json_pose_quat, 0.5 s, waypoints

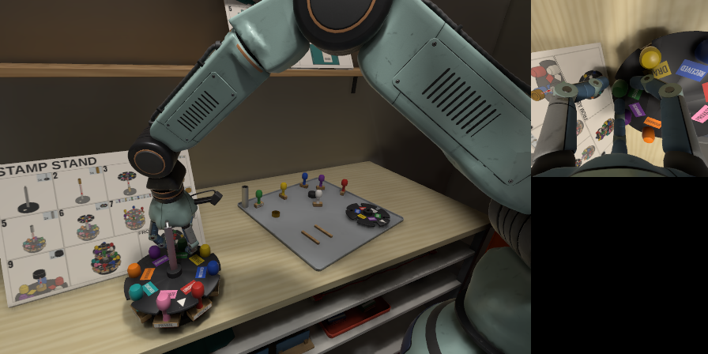R 520 269 100, 20 -16 -97, -58 77 -25, 36, tips 0 -26 146, 23 13 146, -23 13 146. Base. Camera 21 451 493, 69 -60 -41, -65 -76 3
{"arm": {"position": [0.520, 0.269, 0.100], "rotation": [0.068, -0.319, 0.939, -0.108], "gripper": 0.036, "thumb": [0.000, -0.026, 0.146], "index": [0.023, 0.013, 0.146], "middle": [-0.023, 0.013, 0.146]}, "base": [0.000, 0.000, 0.000]}

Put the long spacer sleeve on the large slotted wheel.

{"arm": {"position": [0.525, 0.250, 0.122], "gripper": 0.028, "thumb": [0.000, -0.024, 0.145], "index": [0.019, 0.011, 0.145], "middle": [-0.020, 0.012, 0.145]}}
